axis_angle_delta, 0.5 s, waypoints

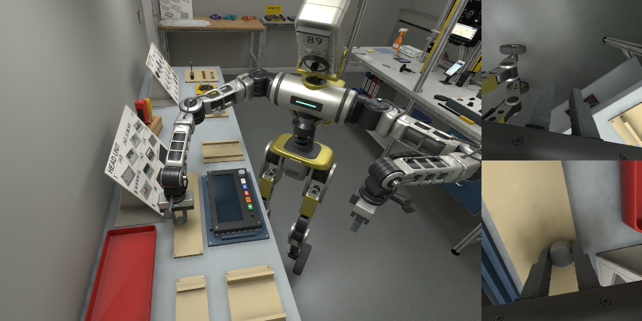R 562 -246 886, 0 0 -100, 64 -77 0, 27. L 379 290 1032, 0 0 -100, 98 -20 0, 21. Base. Camera 962 191 1645, -68 -35 -64, -50 87 5

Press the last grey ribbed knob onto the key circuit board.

right position: -3.4 5.6 5.7; rotation: 0.07 0.53 -0.85 0.1; gripper: 0.0
left position: 0.0 0.0 0.0
base: 0.0 0.0 0.0
